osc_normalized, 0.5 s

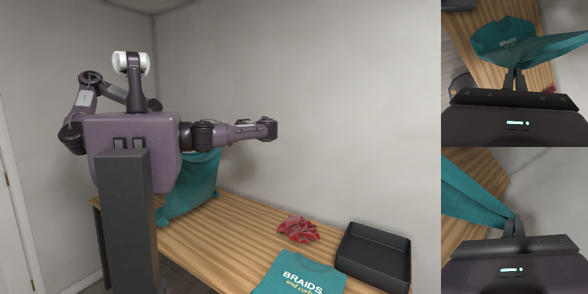R 711 -324 456, 77 44 -47, 58 -15 80, 2. L 411 -42 460, 50 -16 -85, 34 -87 36, 5. Base. Camera -754 -257 779, 97 -4 -24, -4 -100 0

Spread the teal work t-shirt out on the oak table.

[-0.009, -0.008, 0.003, 0.004, -0.003, 0.000, 0.99, -0.009, -0.009, 0.003, 0.004, -0.003, 0.000, 0.87, -0.002, -0.005, -0.002]
